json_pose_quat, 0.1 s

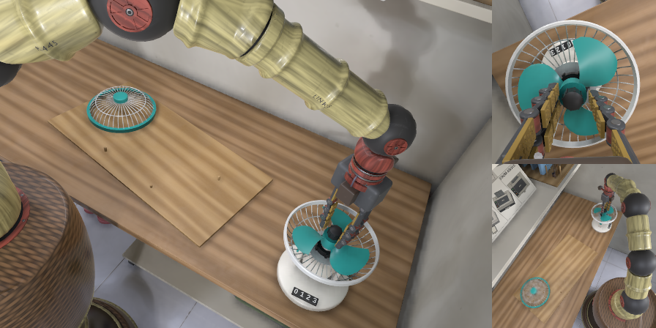R 257 -674 212, -1 1 -100, 53 85 0, 41. Camera -258 -541 866, 68 11 -72, 28 -95 12
{"arm": {"position": [0.257, -0.674, 0.212], "rotation": [0.004, -0.278, -0.961, -0.003], "gripper": 0.041}}

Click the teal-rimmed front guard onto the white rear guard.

{"arm": {"position": [0.257, -0.675, 0.218], "gripper": 0.064}}
